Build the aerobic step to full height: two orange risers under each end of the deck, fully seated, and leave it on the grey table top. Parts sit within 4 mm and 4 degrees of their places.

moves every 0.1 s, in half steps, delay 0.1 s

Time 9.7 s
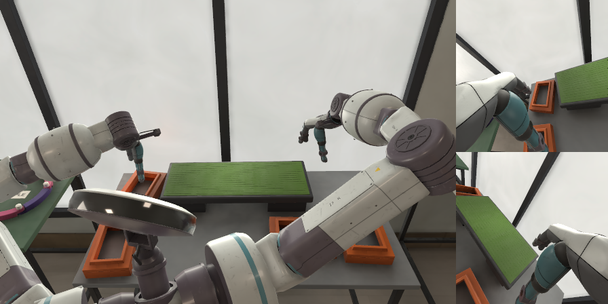C534 R574676513500600501462499592119t521486652i530630654m506630655e594593381 L411674487500600499538499407119t522514652i530370654m506370654e323643407

hold
B501502495
B502506483
B504512467
B506518451
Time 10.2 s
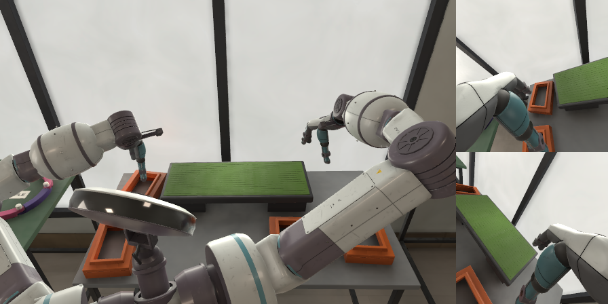C534 R578676510500600500465500594119t521486652i530630654m506630655e593593379 L414674488500600499535499406119t522514652i530370654m506370654e323643410

B509522439
B510525431
B510526428
B510525429
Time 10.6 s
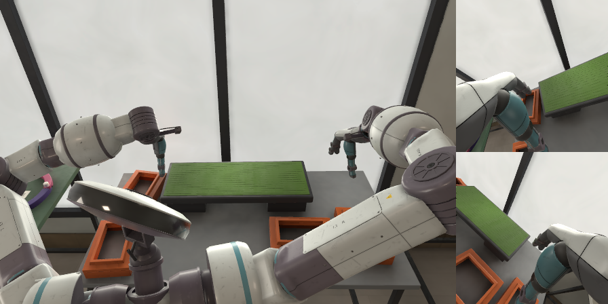C534 R599676487500600501482499598119t521486652i530630654m506630655e591593357 L434674495500600499518499402119t522514652i530370654m506370654e329643432

B509523436
B507519446
B505514461
B503508477
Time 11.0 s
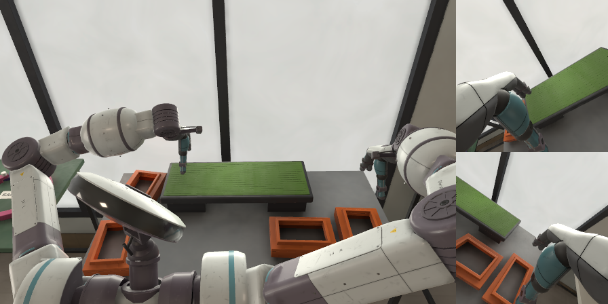C534 R615675462500600501499499600119t521486652i530630654m506630655e585594333 L454674498500600499501499400119t522514652i530370654m506370654e341642456

hold
hold
hold
hold
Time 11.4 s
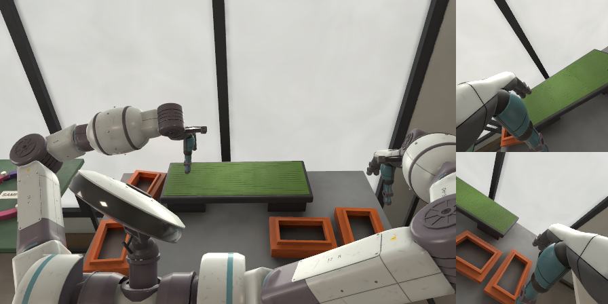C534 R617676458500600501502499600119t521486652i530630654m506630655e582594329 L457674499500600499498499400119t522514652i530370654m506370654e344642461

hold
R500502509505502503500t500501500i500499500m500499500 L490506506500496500500t500499500i500501500m500501500
R503504520511504504500t500504501i500496501m500495500 L481514513498492499500t500496501i500504501m500505500
R506508531518508508500t500508501i500492501m500492500 L474522518498488499500t500492501i500508501m500508500
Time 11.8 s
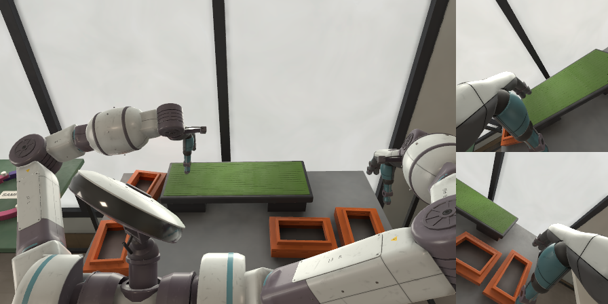C534 R617676459499600503503497600119t521487652i530629654m506630654e583594329 L456675499500600499500499400119t522513652i530371654m506370654e344643460

R506512542524510511500t500510501i500490501m500490500 L467524523498486499500t500490501i500510501m500511500
R511516550530514512500t500511500i500490500m500489500 L458530527498482499500t500489500i500510500m500511500
R514516553533518511500t500511500i500490500m500489500 L450536532497478498500t500489500i500510500m500511500
R518516554531522510500t500511500i500490500m500489500e520522509 L445542536497476498500t499489500i500510500m500511500e469520490
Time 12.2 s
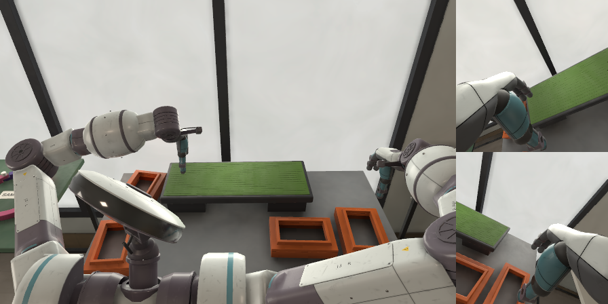C534 R619678469492597521512480597097t522499653i530616655m506617654e589601328 L449680504501600498511498401097t522501653i530384655m506383654e340646460

R522520551526526510500t500506500i500490500m500489500e510504524 L439542539497474496500t500494500i500510500m500511500e468520487
R526522544525530509500t500506500i500496500m500495500e502492533 L439542539497474496500t500494500i500504500m500505500e470522488
R529526542521532507500t500505500i500496500m500496500 L439544539497474498500t500495500i500504500m500504500e471526491
R535530536518536505500t500508500i500497500e502490524 L441544536498474499500t500492500i500503500e475524491
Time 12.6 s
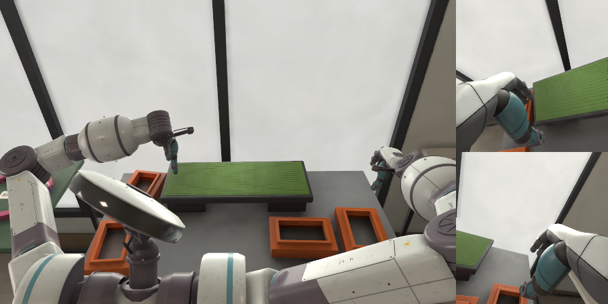C534 R623682480491591540532464588078t522508653i530607655m506607654e591603332 L436689512504600496529495404078t522492653i530393655m506394654e333651457

R537534532513538505500t499500500i500499500e494484552 L440544537498474499500t499500500i500501500e475524491
R535538527508540507500t500503500i500498500m500498500e489478560 L442542538497474498500t500497500i500502500m500502500e478524490
R535538524504540505500t500498500i500501500m500499500e492478564 L441542540497474498500t500502500i500500499m499500500e480522491
R533542519500538504500e492482564 L440544537497474498500m500499500
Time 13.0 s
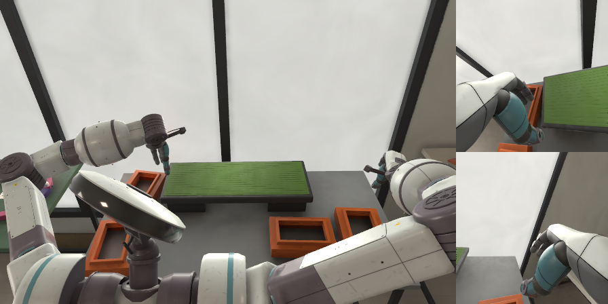C534 R631688487498587549555460573072t521512653i530604655m506605655e591600342 L424698519507600494546492412072t521488653i530396655m506396654e328656455

R534546512497538505500t500499500e491486566 L441544536498474499500t500501500i500499500m500499500
R532548509494538506500e489486569 L441542536498474499500
R531548506492538507500e490488570 L440542537497474498500
R526550503486538508500e489492572 L442542538497474496500
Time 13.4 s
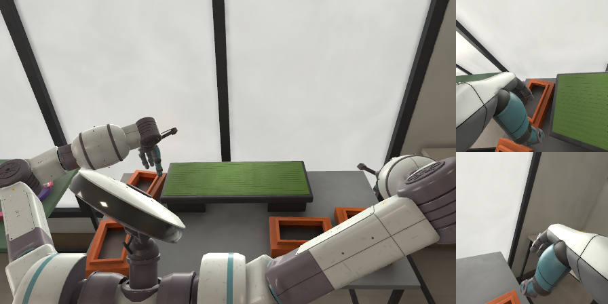C534 R639698489507588546575465557073t521511653i530605655m506604655e589597355 L412707527509599493562489422073t521489653i530395655m506395654e324661453

R523552499483536509500e488496571 L440544537497474498500
R521554496482534511500i500499500e489500569 L441544536498474499500
R519552495482534511500e494506563 L441542536498474499500
R514552492480532512500e502516554 L443544537498474499500
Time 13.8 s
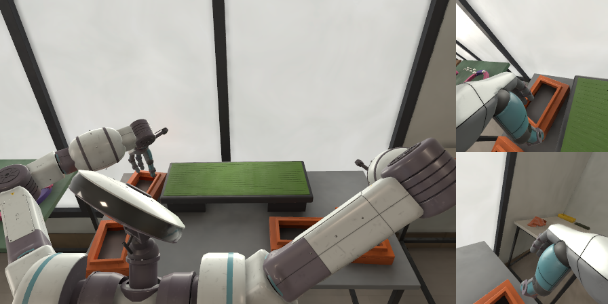C534 R644709488510593534589477539073t521511653i530605655m506604655e588597369 L400716535513599493575486435073t521489653i530395655m506395654e322666452

R511554488479530513500e515530538 L442544538497474498500
R510554487478528515500e521536532 L440542537497474496500
R505554487477526517500e516532541 L441542536499474497500
R501550487476526519500 L441544536498474499500
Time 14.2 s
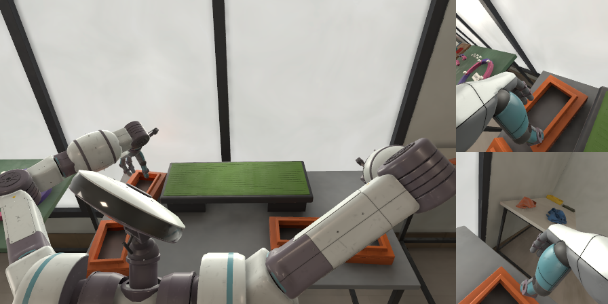C534 R646720485505598518597491521073t521511653i530604655m506604655e590602378 L387725542516598493586483451073t521489653i530395655m506395654e321670452

R496550486476524519500 L443544537498474499500
R494550485475522520500 L444544535497476498500
R493548484477522521500 L446538534498478499500
R493544484477520521500 L455532527498480499500e505510503
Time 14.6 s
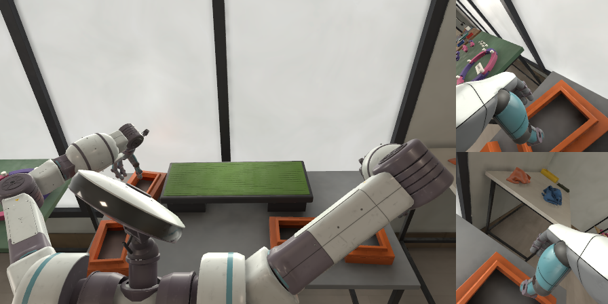C534 R644731481493600501600507504073t521511653i530604655m506604655e593609387 L375734550519598494593480468073t521489653i530395655m506395654e321675452

R493540487480518519500 L465526522498484499500
R493530492485514514500 L471520518500486500500
R495520493490508510500 L476516514500490500500
R497510496494504506500 L484510507500494500500
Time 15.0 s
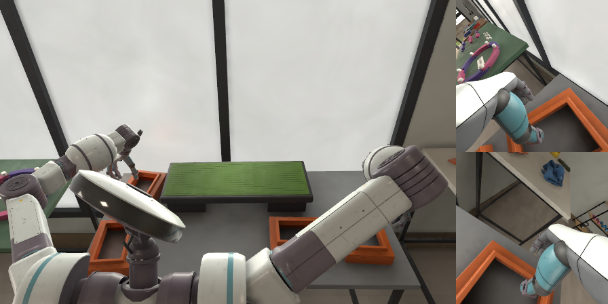C534 R642739478480597490598519491073t521511653i530604655m506604655e595617393 L368739554520598495596479479073t521489653i530395655m506395654e323677454

hold
L500500500
hold
hold
hold
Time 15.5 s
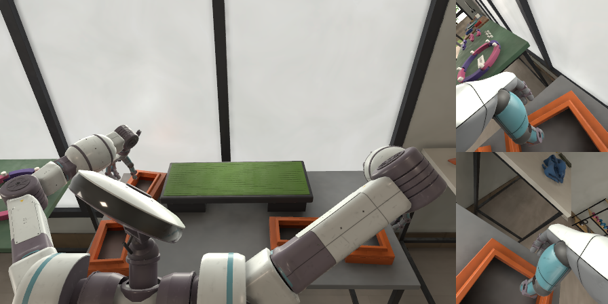C534 R642739478478597489597521490073t521511653i530604655m506604655e596619394 L367740555520598495596479480073t521489653i530395655m506395654e323678454

R499512497t500504500i500497500m500496500 L498512499t500496500i500503500m500503500
R499528497t500507500i500494500m500493500e499508513 L499526497t500493500i500507500m500507500
R499546497498500499500t500510500i500491500m500490500 L499544497t500490500i500510500m500510500
R500552500t500511500i500489500m500489500 L500552500t500489500i500511500m500511500
R500548500t500510500i500489500m500489500 L500548500t500490500i500511500m500511500
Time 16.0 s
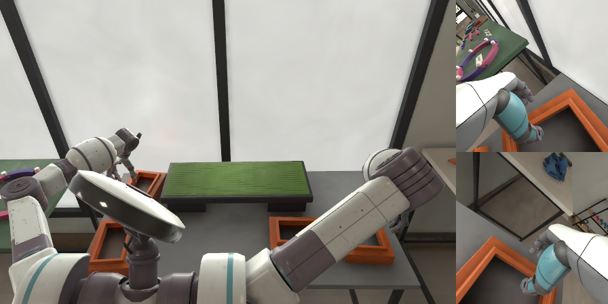C534 R642744477478597488597521490061t521517653i530599655m506598655e596620396 L367745555520598495596479480061t521483653i530401655m506401655e323680454

R500532500t500509500i500489500m500489500 L500532500t500491500i500511500m500511500e502508501
R500514500t500509500i500489500m500489500 L500514500t500491500i500511500m500511500
Rt500509500i500489500m500489500 Lt500491500i500511500m500512500
Rt500510500i500493500m500501500 Lt500499499i500501499m500500499
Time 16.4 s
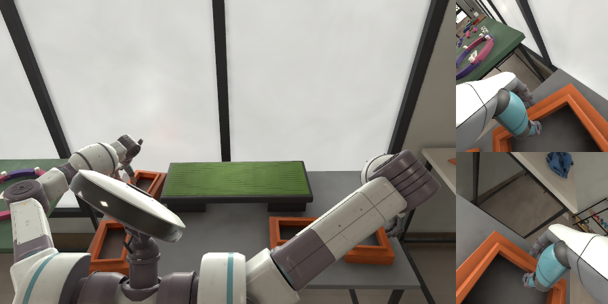C534 R642752477478597488597520489036t522529653i530585655m506585655e597624399 L367752555520598495596479480037t521472653i530415655m506415655e324683454

R498502499t500505499i500496499m500499499 Lt501490497i500505498m500501498
Rt501518495i500489496m500495497 Lt502477493i500512495m500504497
R500500500t503529490i500481493m500489496 L500498500t503470491i500518494m500508497
R500486500t503531490i500479493m500489496 L500492500
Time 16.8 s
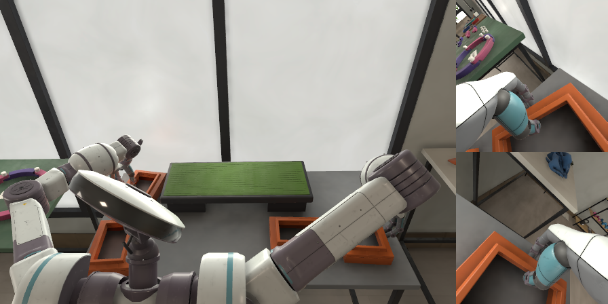C534 R642751477479597488597520489032t521530654i530583655m506583655e597624399 L367752555520598495596479480032t522469653i530418654m506417654e324683454

R500466500t503533489i499477492m501487496 L500482500t503470491i499520494m501511497
R497436501 L499468497
R491410500e488456473 L498456495
R470402499m500488496e480444470 L497446485i500520494
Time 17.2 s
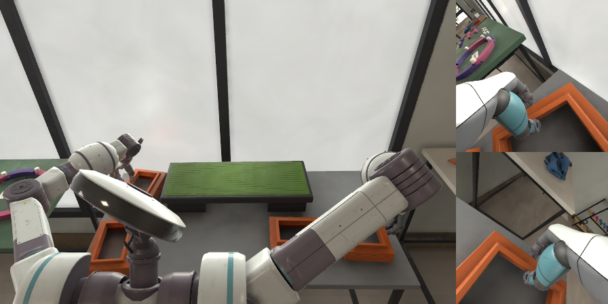C534 R642746477479597488597520489030t522531653i529582655m506581654e596621396 L367750555519598495596480480030t522469653i529418654m506418654e323682454

R445408499501498503500e475442472 L496440475499498497500
R419436498e472448480 L495442460499496497500
R401464497499498502500e470454492 L494450449499496497500
R391488498498496503500e484474491 L493460439499494497500
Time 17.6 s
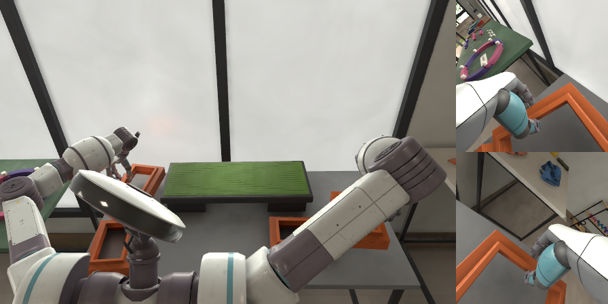C534 R632729477479597489598520490030t522531653i529582655m505581654e591609391 L367739550520598496596480482030t522469653i530418654m506418654e320677451

R388496499e500492488 L494470433499494497500
R388500499500496504500e496492495 L492478429498494499500
R389500497e499498497 L493482427498494499500
R386500498e505508498 L493488427497494496500e460478461
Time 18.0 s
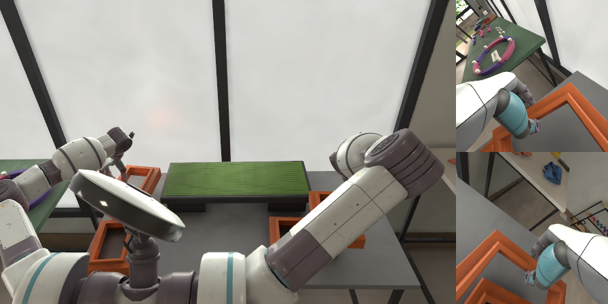C534 R609727477479597488598520493030t522531653i529582655m505581654e588604390 L365732537520598497597480486030t522469653i530419654m506418654e311675444

R388500499500498504500e504508505 L493492427497494496500e461472460
R389502497500496504500e509516508 L493492427497494496500e463482459
R389500497e503512515 L491494426497494498500e464492462
R389500497501496503500t501533489e491504525 L491494426497494498500e466480458
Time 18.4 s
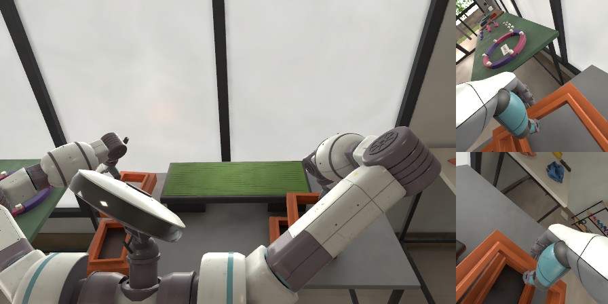C534 R586728477480597487598520495030t522531653i529582655m505581654e588604391 L364731522520598498597480490031t522469653i530419654m506418654e303672436

R388498499e496512528 L493494427499494497500e466476458
R388500499498496503500e493512533 L491496426499494497500e467486456
R391502498e495518538 L492496424497494496500e469498457
R390500500500496504500e491518541 L493494427497494496500e471502458
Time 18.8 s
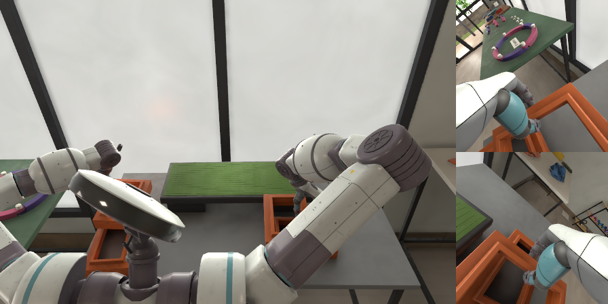C534 R562728476481597487598519497030t522531653i529582655m505581654e585605398 L362730506520598499598480494031t522469653i530419654m506418654e296668427

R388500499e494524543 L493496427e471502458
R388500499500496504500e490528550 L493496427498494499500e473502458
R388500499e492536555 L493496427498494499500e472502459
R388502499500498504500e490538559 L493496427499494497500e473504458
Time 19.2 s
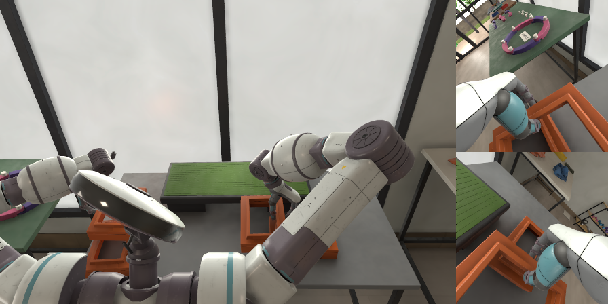C534 R539729476481597486598519499030t522531653i529582655m505581655e582609408 L361730491521598500598479498030t522469653i530419654m506418654e290669418

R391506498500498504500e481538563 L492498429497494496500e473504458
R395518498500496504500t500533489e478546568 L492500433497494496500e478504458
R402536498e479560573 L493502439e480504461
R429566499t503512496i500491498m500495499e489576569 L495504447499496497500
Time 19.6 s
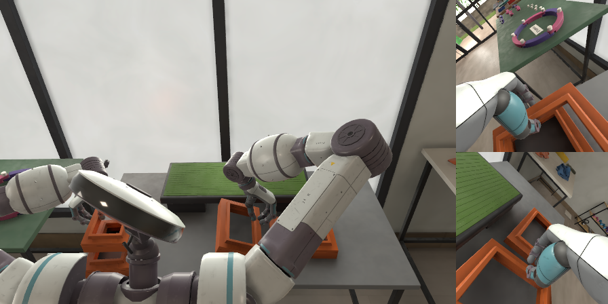C534 R517730476481597486598520501000t522552647i529566650m506572651e577616422 L360730477521598501598479503030t522469653i530419654m506418654e285670410

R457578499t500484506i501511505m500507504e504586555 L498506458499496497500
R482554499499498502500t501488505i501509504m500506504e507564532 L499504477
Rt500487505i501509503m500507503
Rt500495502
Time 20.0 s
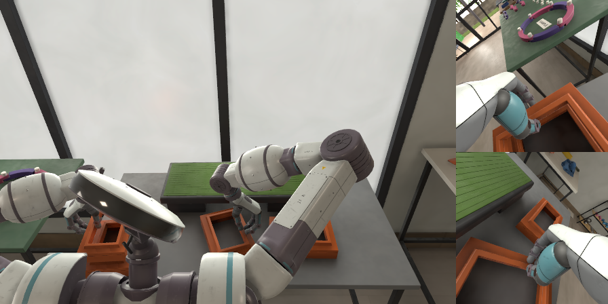C534 R506743476480597485598520502009t522544651i529573654m506574654e576631434 L359731468521598501598479505030t522469653i530419654m506418654e283671404

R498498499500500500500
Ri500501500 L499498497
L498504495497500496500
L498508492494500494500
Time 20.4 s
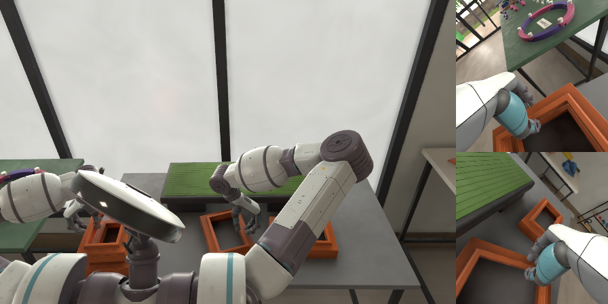C534 R505743476480597485598520503017t522539653i530576655m506576654e576631434 L359731468521598501598479505030t522469653i530419654m506418654e283671404

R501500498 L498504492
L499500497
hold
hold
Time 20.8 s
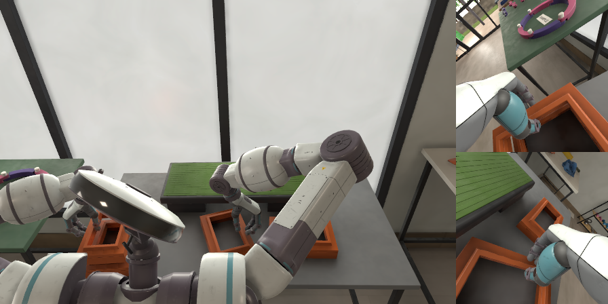C534 R506743475480597485598521503017t522539653i530577654m506576654e576631434 L358733466523597498597477506030t522469653i530419654m506418654e282671403

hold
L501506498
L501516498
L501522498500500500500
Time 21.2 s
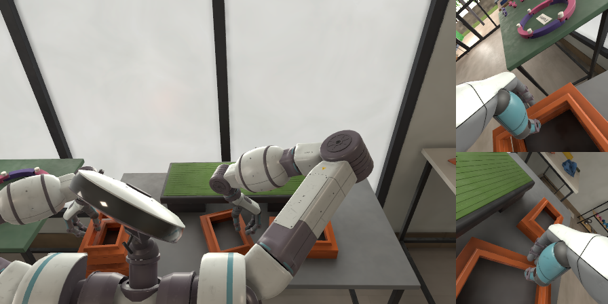C534 R506743475480597485598521503017t522539653i530577654m506576654e576631434 L359734466523597498597477505030t522469653i530419654m506418654e282671403

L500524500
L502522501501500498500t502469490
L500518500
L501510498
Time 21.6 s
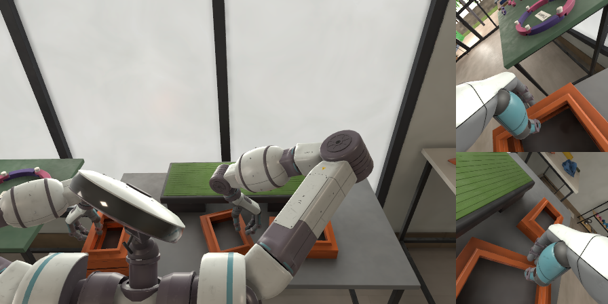C534 R506743476480597485598521503017t522539653i530577654m506576654e576631434 L359739467522597498597478505030t522469653i530419654m506418654e282673404

hold
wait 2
R501500503500498500500t500497500i500503500m500504500 L498502499500500500500t501484496i500510497m500505498
R500498504500496500500t500493500i500507500m500507500 L496502500t501500500i500500501m500501500
R499496506500494500500t500490500i500510500m500510500 Lt500501500i500499500m500499500
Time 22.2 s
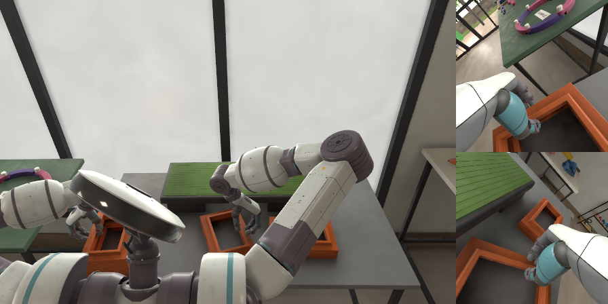C534 R506743476480597485598521503018t522539653i530577654m506577654e576631434 L359740466522598499597478505031t522469653i530419654m506418654e282674404

R498494508500492500500t500489500i500511500m500511500 Li500499500
R499494511500490500500t500489500i500511500m500511500 L500502500t500499500i500499500m500498500
R499492513502488501500t500488500i500511500m500511500 L500500500t500499500i500498500m500498500
R498492515502486501500t500488500i500511500m500511500 L502484501t500503500i500494500m500495500
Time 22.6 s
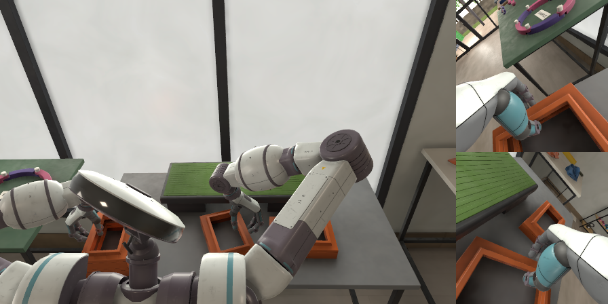C534 R505742477481597484598521509043t521527653i530590654m506590654e575630434 L358740466522597499597478505035t522472653i530417654m506417654e282674403

R498490515500486500500t500488500i500511500m500511500 L504466505t500507500i500490500m500491500
R498490515500486500500i500508500m500508500 L514446520500500496500t500510499i500488500m500489500
R498492515502486501500 L522436538500500488500t500510500i500488500m500488500e511476522
R499494513502488501500 L534440563499502481500t500510500i500489500m500488500e515472531
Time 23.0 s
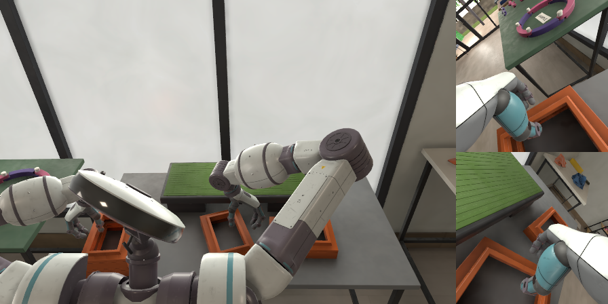C534 R505740480483597482596521518070t521513654i530603655m506603654e575629434 L360734468523597499597477505050t522478653i530408654m506408654e283672404

R500496509500492500500 L543450582500502475500t500510500i500489500m500488500
R499496506500494500500 L549466592501502473500t500511500i500489500m500489500
R499498506500496500500 L551478593501502473500i500492500m500492500
L553484594502502471500i500495500
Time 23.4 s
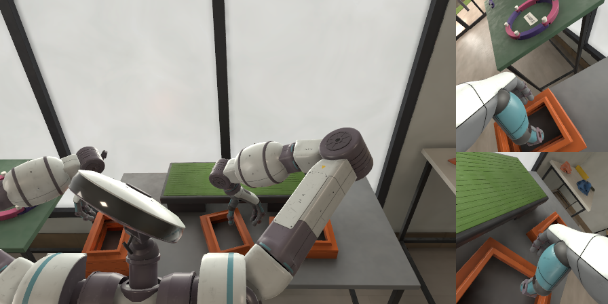C534 R505739482484597481595521525073t521512654i530604654m506605654e575628433 L369723483538592498592462504076t521490653i530394655m506393654e287668413

L554486597503502470500e532500550
L554488597503500470500e531500547
L554488597502500471500e533506548
L554490597502502471500e538506551
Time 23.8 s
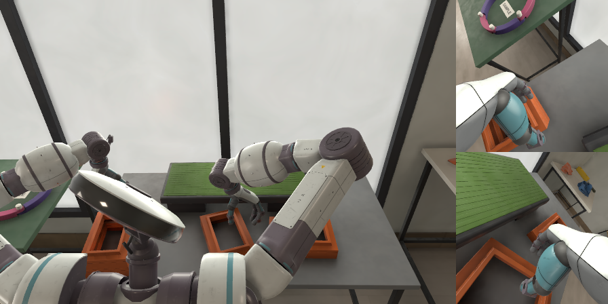C534 R505739483484597481594521526073t521512654i530604654m506605654e575628433 L380719503556583498583444503085t521495653i530389655m506389654e294668424

L554492597502502471500
L554492597504500472500
L554492595505500471500
L554492595503500470500
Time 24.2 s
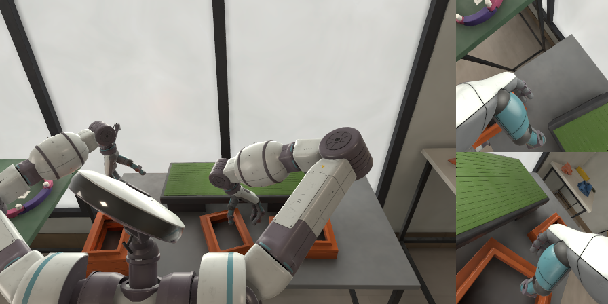C534 R505739483484597481594521526073t521512654i530604654m506605654e575628433 L392716523571570498570429502086t521495653i530389655m506389654e303670435

L553496594502500471500e553518553
L549500587503500474500e550516546
L544504577504500477500
L530512556503500483500
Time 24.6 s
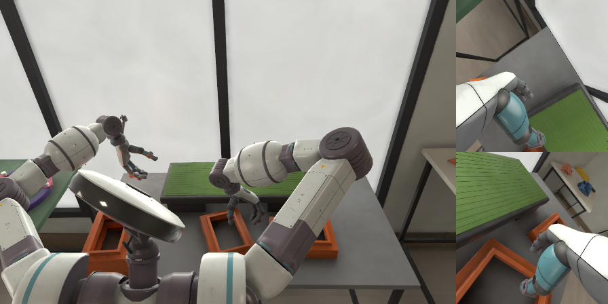C534 R505739483484597481594521526073t521512654i530604654m506605654e575628433 L404714542584555498555416500086t521495653i530389655m506389654e314674446

L519516536501498489500
L507514516
L503506504501498498500
hold
